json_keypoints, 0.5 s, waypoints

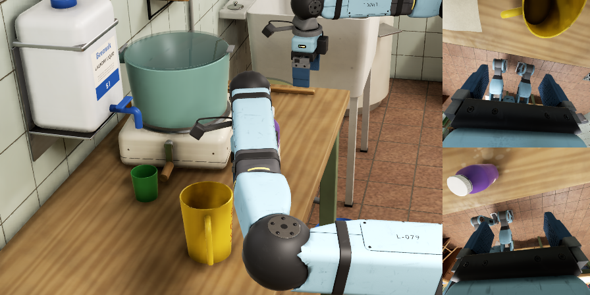R 575 -412 248, 1 0 -100, -4 -100 0, 94. L 588 45 229, 0 0 -100, 0 -100 0, 94. Camera 258 1202 953, 28 -83 -48, -95 -29 -5
{"right": {"points": [574.7, -411.8, 368.1, 577.5, -355.0, 248.0, 573.3, -469.0, 248.2]}, "left": {"points": [588.0, 44.9, 349.4, 588.0, -12.1, 229.4, 587.8, 101.9, 229.5]}}

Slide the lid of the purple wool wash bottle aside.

{"right": {"points": [631.2, -309.2, 346.3, 663.4, -282.5, 227.3, 627.0, -351.5, 227.5]}, "left": {"points": [588.2, 45.2, 349.3, 588.2, -11.8, 229.3, 588.1, 102.2, 229.3]}}
